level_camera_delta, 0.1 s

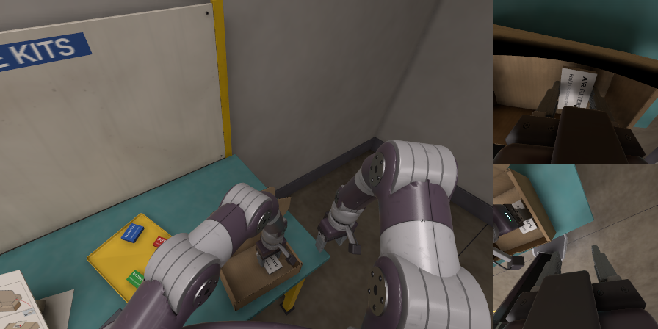R 260 713 370, -1 100 -1, 95 1 32, 60. L 80 863 390, -1 100 -2, 88 2 48, 57. Base. Camera 891, 0 70 71, 100 0 0

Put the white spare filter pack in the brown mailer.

R500500500 L499512500501500499490 B500500500
